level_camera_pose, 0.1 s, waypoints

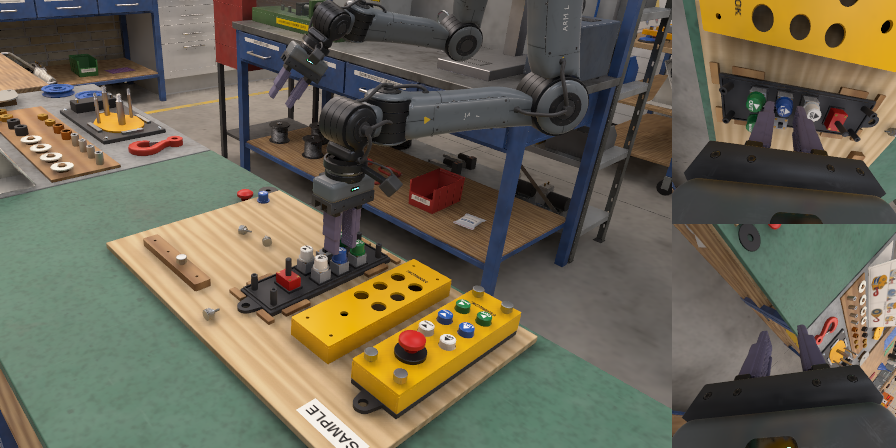R -110 381 1352, -53 84 -10, -80 -53 -26, 38. L 31 483 848, 0 100 -1, -75 -1 -67, 28. Base. Camera 565, 2 47 88, 100 -5 0
R473595588447584490420447474038 L508621462500600499425499433028 B500500500

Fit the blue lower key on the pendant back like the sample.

R472595588 L503618470494599489426488433037
